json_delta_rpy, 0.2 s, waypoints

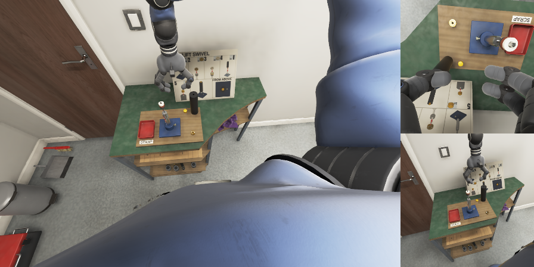R 641 -43 277, 1 2 -100, 17 99 2, 50, tips 0 -37 160, 15 36 162, -15 36 162. Base. Camera 120 -22 758, 46 -13 -88, -26 -96 0

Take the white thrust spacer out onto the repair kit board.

{"arm": {"position": {"x": -21.8, "y": 47.9, "z": 7.9}, "rotation": {"roll": -0.2, "pitch": 0.0, "yaw": -0.1}, "thumb": {"thumb_x": 0.0, "thumb_y": -0.5, "thumb_z": 0.2}, "index": {"index_x": 0.0, "index_y": 0.3, "index_z": 0.1}, "middle": {"middle_x": 0.0, "middle_y": 0.5, "middle_z": -0.6}}, "base": {"forward": 0.0, "left": -0.1, "turn_left": 0.0}}
